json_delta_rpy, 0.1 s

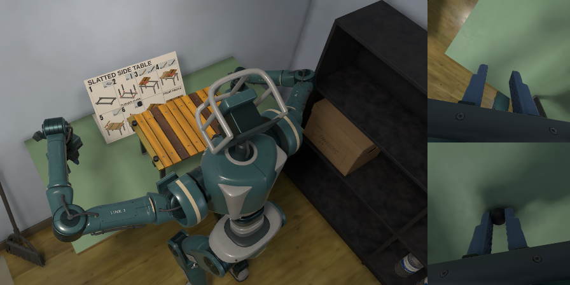R 439 -401 20, 0 0 -100, -9 -100 0, 19. L 420 408 274, -1 1 -100, 36 -93 -1, 32. Base. Camera -384 540 1416, 41 -42 -81, -64 -77 7

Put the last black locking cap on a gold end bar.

{"right": {"position": {"x": 0.6, "y": 2.4, "z": 19.7}, "grip": 0.00}}
